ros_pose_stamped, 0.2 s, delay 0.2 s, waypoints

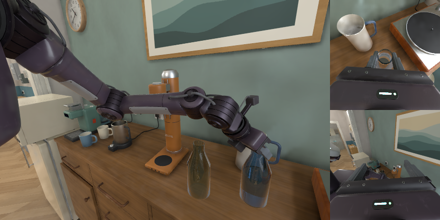R 312 1 771, -13 99 -7, 99 13 6, 110. L 646 222 186, 70 12 -71, 17 -99 0, 40. Camera 318 -133 452, 12 95 -28, 99 -15 -7
right_pose: {position: {x: 0.3121, y: 0.0007, z: 0.7713}, orientation: {x: -0.466, y: -0.564, z: -0.467, w: 0.497}}
right_gripper: {position: 0.1100}
left_pose: {position: {x: 0.6456, y: 0.2220, z: 0.1855}, orientation: {x: -0.921, y: -0.080, z: -0.381, w: 0.033}}
left_gripper: {position: 0.0396}

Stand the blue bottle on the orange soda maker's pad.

right_pose: {position: {x: 0.3119, y: 0.0005, z: 0.7714}, orientation: {x: -0.466, y: -0.564, z: -0.467, w: 0.497}}
left_pose: {position: {x: 0.6361, y: 0.2378, z: 0.2167}, orientation: {x: -0.920, y: -0.080, z: -0.383, w: 0.035}}
left_gripper: {position: 0.0200}
